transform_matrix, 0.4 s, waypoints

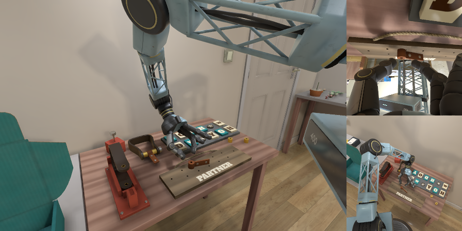R 520 -236 74, -62 34 -71, -52 -86 4, 36, tips 0 -31 176, 30 122 160, 0 28 178, -30 124 158. Camera 335 353 497, 36 -85 -38, -92 -38 -2
matrix: 0.595 -0.516 -0.617 0.520 -0.394 -0.856 0.336 -0.236 -0.701 0.043 -0.712 0.074; gripper: 0.036; thumb: 0.000 -0.031 0.176; index: 0.030 0.122 0.160; middle: 0.000 0.028 0.178; ring: -0.030 0.124 0.158

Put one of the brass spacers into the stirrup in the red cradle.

matrix: 0.698 -0.501 -0.512 0.470 -0.434 -0.864 0.253 -0.309 -0.569 0.045 -0.821 0.083; index: 0.030 0.124 0.158; ring: -0.030 0.125 0.157
